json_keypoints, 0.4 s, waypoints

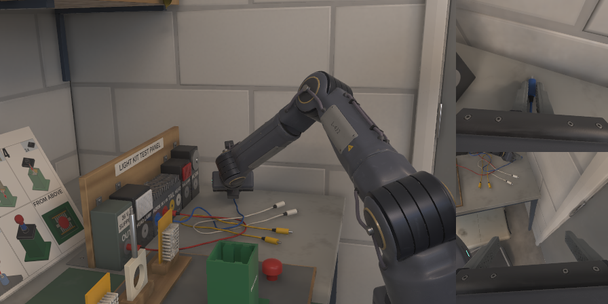R 431 -78 1165, 36 52 -78, 89 -43 13, 110. L 685 498 836, 82 2 -57, 3 -100 0, 13. Base. Camera -634 442 1318, 96 5 -27, 5 -100 -2
{"right": {"points": [388.0, -140.1, 1258.1, 373.1, -49.9, 1156.7, 489.2, -106.1, 1173.1]}, "left": {"points": [586.7, 495.7, 904.7, 685.5, 482.0, 836.1, 684.7, 514.5, 836.1]}, "base": [0.0, 0.0, 0.000]}

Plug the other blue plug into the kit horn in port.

{"right": {"points": [388.0, -140.2, 1258.0, 373.2, -50.0, 1156.6, 489.3, -106.2, 1173.1]}, "left": {"points": [588.5, 481.9, 945.0, 687.2, 490.1, 876.4, 683.4, 510.2, 876.4]}, "base": [0.0, 0.1, 0.000]}
